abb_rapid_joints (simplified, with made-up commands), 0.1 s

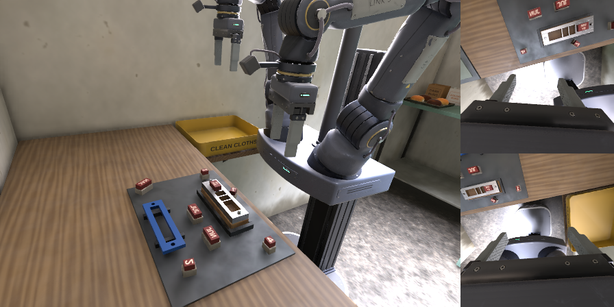R joints -34 13 3 87 -16 93 38, 368 -80 1203, 0 0 -100, 0 -100 0, 110. L joints 1 5 2 101 -21 76 -7, 389 279 1102, -1 0 -100, -25 -97 0, 76. Torso joints 536. Camera 690 661 1295, -40 -81 -43, -91 41 7
T_ROB_R: MoveAbsJ [-34.4,12.9,2.9,86.8,-16.5,92.7,38.4], v10, fine, tool0;
T_ROB_R: g_MoveTo 110.0;
T_ROB_L: MoveAbsJ [0.8,5.0,2.4,101.0,-20.8,76.0,-7.1], v10, fine, tool0;
T_ROB_L: g_MoveTo 75.7;
Set_torso [536.2];

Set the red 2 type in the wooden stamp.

T_ROB_R: MoveAbsJ [-33.8,11.4,2.6,88.1,-16.5,92.7,37.3], v80, fine, tool0;
T_ROB_L: MoveAbsJ [3.9,14.4,2.2,95.4,-21.8,71.0,-28.2], v400, fine, tool0;
T_ROB_L: g_MoveTo 35.7;
